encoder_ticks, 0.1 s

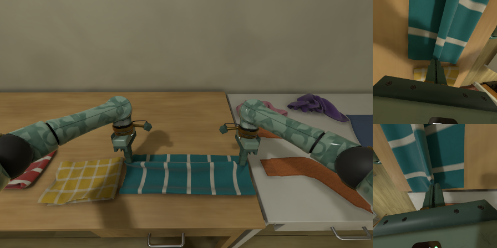R joints 65 28 -72 68 116 -119 -13, 483 -216 857, -32 0 -95, 95 -1 -32, 3. L joints 71 29 -83 65 120 -112 -17, 491 224 861, -32 0 -95, -95 -1 32, 1. Torso joints 369. Base. Head 0 45. Camera 137 0 1408, 71 0 -71, 0 -100 0
2782,2371,1228,2818,3364,694,1906,3,2856,2377,1108,2788,3414,769,1852,1,369,0,0,2048,2048,2559

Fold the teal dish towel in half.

2779,2334,1238,2739,3327,714,1851,3,2846,2335,1120,2699,3381,788,1795,2,369,0,0,2048,2047,2560
